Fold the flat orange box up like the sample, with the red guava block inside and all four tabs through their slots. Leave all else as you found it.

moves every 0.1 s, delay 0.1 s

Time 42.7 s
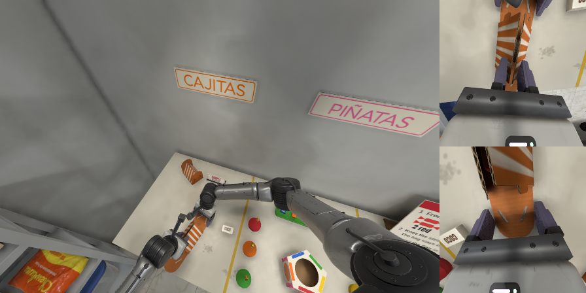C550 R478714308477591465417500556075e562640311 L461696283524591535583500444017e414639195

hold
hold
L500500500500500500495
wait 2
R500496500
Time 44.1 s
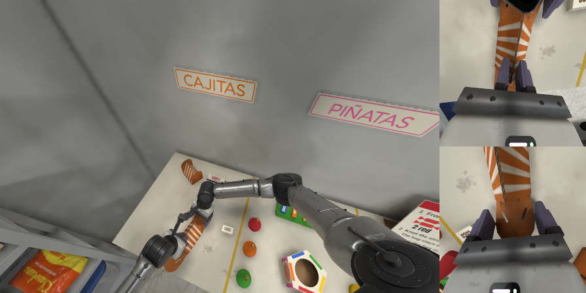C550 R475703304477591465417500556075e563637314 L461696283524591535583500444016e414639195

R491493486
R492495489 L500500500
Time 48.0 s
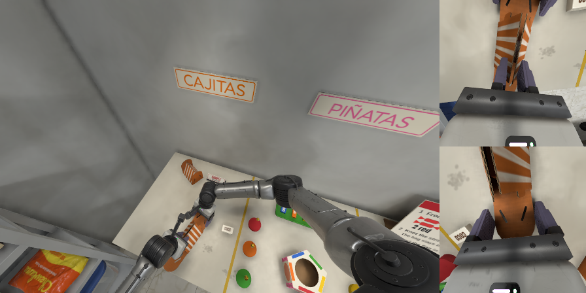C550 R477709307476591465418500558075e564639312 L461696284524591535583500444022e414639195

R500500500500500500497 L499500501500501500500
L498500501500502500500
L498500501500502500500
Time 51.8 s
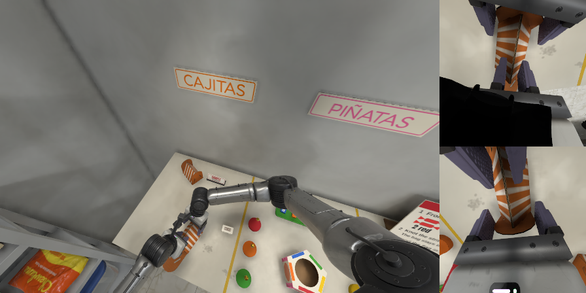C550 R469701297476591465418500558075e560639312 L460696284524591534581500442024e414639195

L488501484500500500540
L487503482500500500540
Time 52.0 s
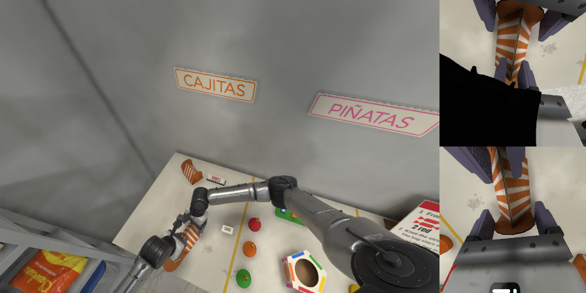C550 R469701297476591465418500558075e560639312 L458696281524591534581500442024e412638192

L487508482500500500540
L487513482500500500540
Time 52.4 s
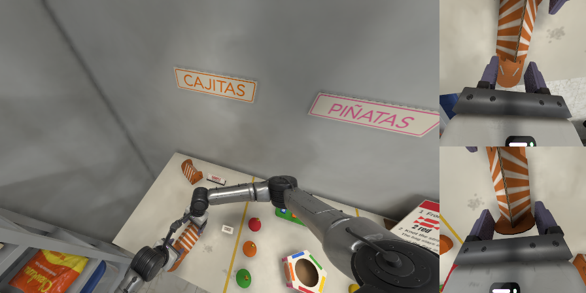C550 R469701297476591465418500558075e560639312 L453700273524591535581500442059e409638184

L492523489
L495523493
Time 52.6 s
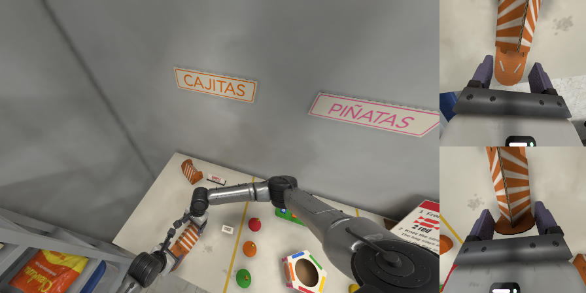C550 R469701297476591465418500558075e560639312 L451705271524591535581500442077e410639182

L498521496
L500519499
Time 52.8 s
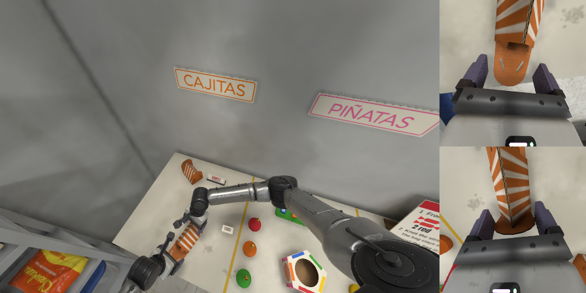C550 R469701297476591465418500558075e560639312 L450710269524591535581500442086e411640182

L500514500
L500508500
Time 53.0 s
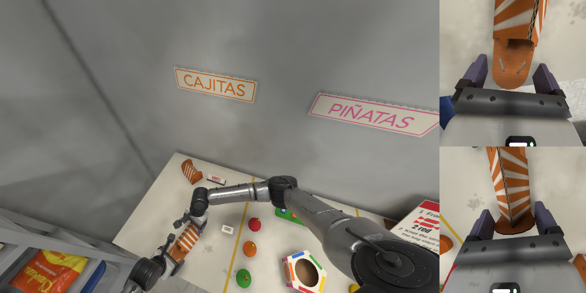C550 R469701297476591465418500558075e560639312 L450713269524591535581500442086e412641182

hold
hold
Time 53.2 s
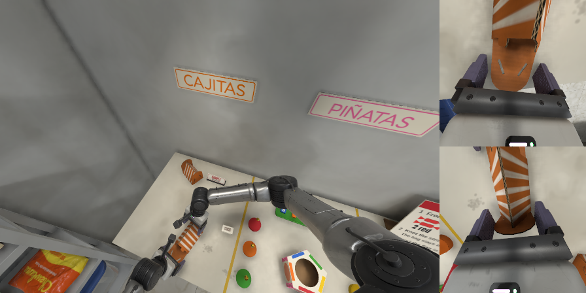C550 R469701297476591465418500558075e560639312 L450714269525591535581500442086e412642182

L500501500500500500487
hold
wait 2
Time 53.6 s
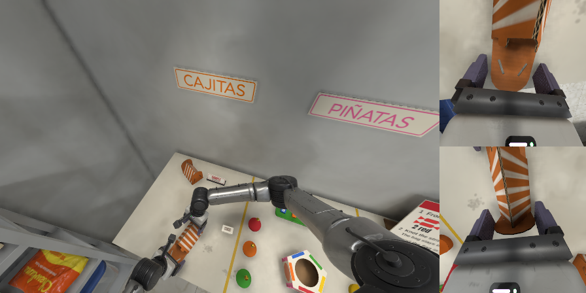C550 R469701297476591465418500558075e560639312 L450714269525591534581500442086e412642182

hold
L500501500
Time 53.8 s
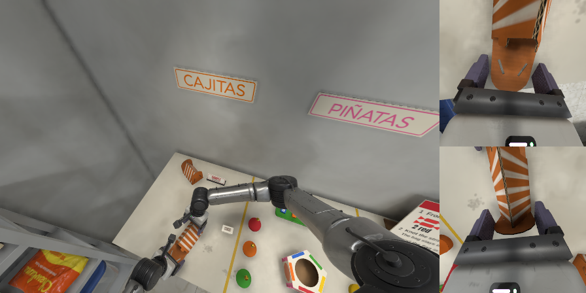C550 R469701297476591465418500558075e560639312 L450714269525591534581500442076e412641182

hold
hold
L500497500
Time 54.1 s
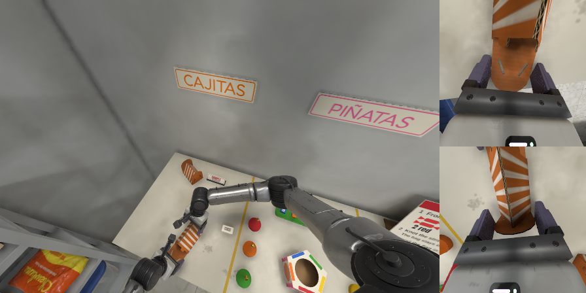C550 R469701297476591465418500558075e560639312 L450714269525591534581500442075e412641182

L500492500
L501486502
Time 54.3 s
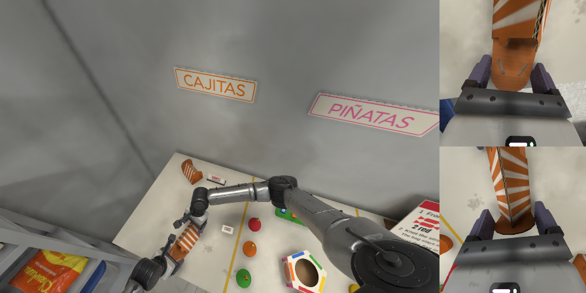C550 R469701297476591465418500558075e560639312 L450713269525591534581500442076e412641182

L502483504
L505481507
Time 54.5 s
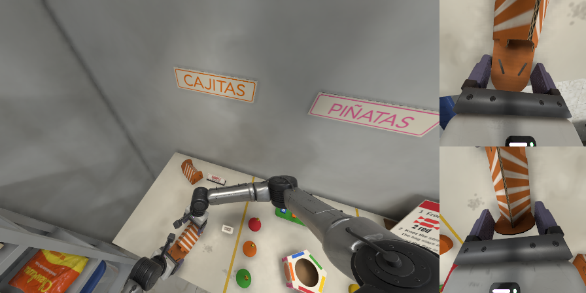C550 R469701297476591465419500558075e560639312 L450710270524591534581500442076e411640182

L507481510
L510482513
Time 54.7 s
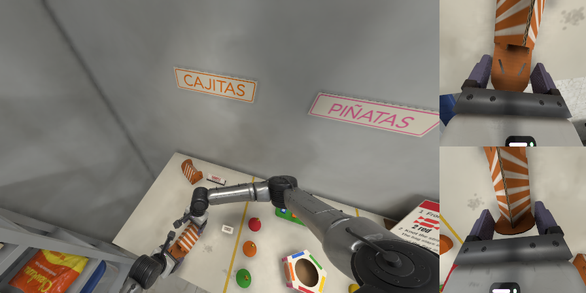C550 R469701297476591465419500558075e560639312 L451706272524591534581500442076e411640183

L511485514
L511489514
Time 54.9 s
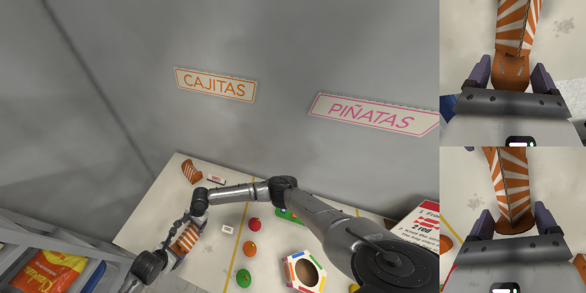C550 R469701297476591466418500558075e560639312 L454702274524591534581500442076e411639186

L510493514
L508496512
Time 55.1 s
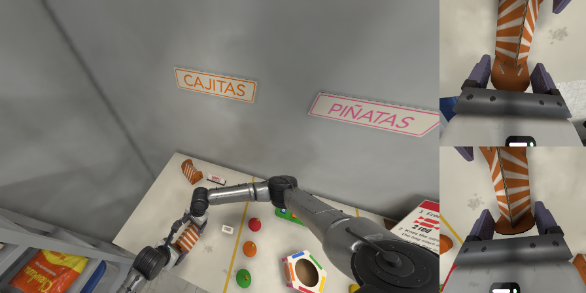C550 R469701297476591465418500558075e560639312 L456701277524591534581500442076e412640189

L507497510
L505499507
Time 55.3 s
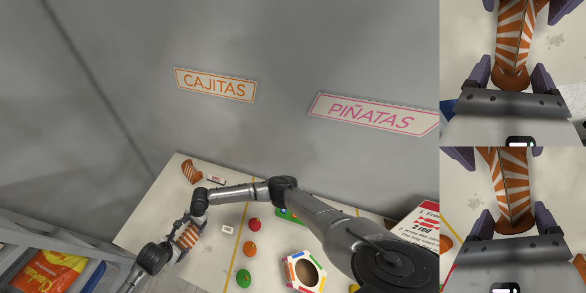C550 R469701297476591465418500558075e560639312 L457700279524591534581500442076e413640191

L505499506
L504500505
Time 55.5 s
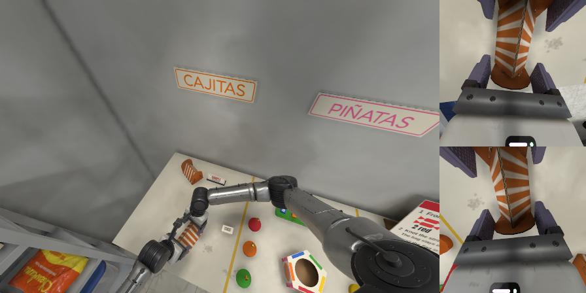C550 R469701297476591465418500558075e560639312 L458700281524591534581500442076e414640192

L503500504
hold
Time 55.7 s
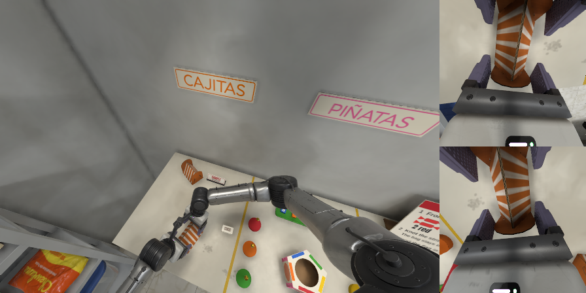C550 R469701297476591465418500558075e560639312 L459700282524591534581500442075e414640193

hold
hold
R499501499500500500508 L501500501500500500508
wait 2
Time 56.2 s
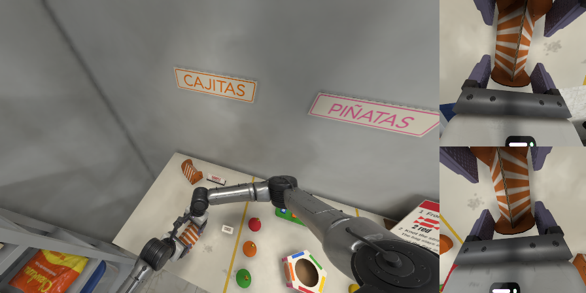C550 R469701297476591466418500558075e560639312 L459700282524591534581500442075e414640193

hold
R500500500
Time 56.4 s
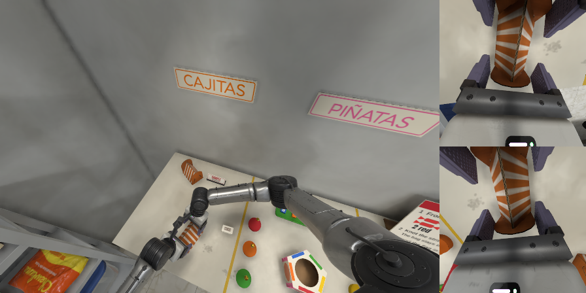C550 R469701297476591466418500558083e559639312 L459700282524591534581500442083e415640194

hold
R502494502500500500511 L498495497500500500511
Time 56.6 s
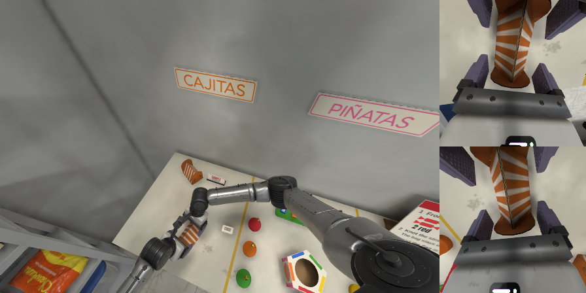C550 R469701296476591465418500558083e559639312 L459700282524591534581500442083e415640193

R504483505 L495485493e489492494
R506474510 L491476488e483487489
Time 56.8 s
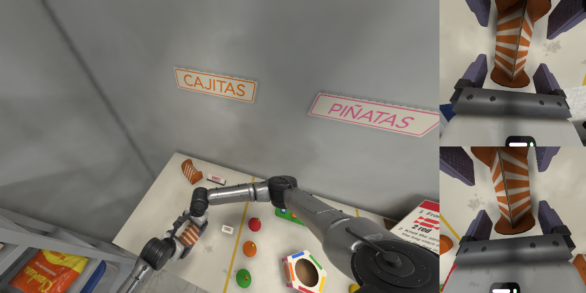C550 R470699297476591465418500558094e561638313 L459698281524591534581500442094e413639192

R509469514 L487471485
R513467518 L485468480
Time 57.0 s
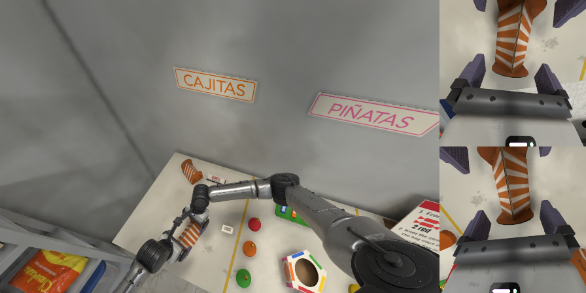C550 R471693299476591466418500558094e563635316 L456693278524591535581500442094e409636189

R517465523 L483467476
R517468524 L483470476
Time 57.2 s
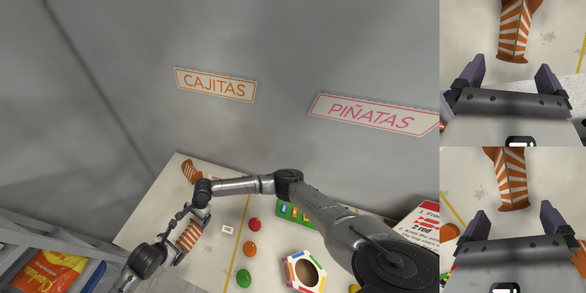C550 R474686303476591466418500558094e567631319 L453686274524591534581500442094e404632184

R514474521 L485475481
R509484513 L491484487
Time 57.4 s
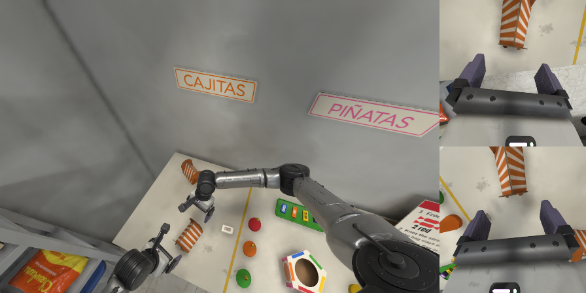C550 R477680309476591466418500558094e571628321 L450680269524591535581500442094e401629180

R504493506
hold
